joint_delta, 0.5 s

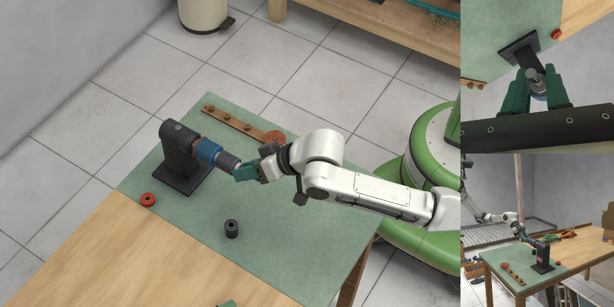R joints -36 39 91 108 -45 -52 34, 692 -374 147, 25 -74 -62, 93 0 37, 24. Torso joints 520. Base. Camera 1308 82 1256, -47 -37 -80, -58 82 -4

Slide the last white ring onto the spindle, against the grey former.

R498501502499498503502518 B500500500
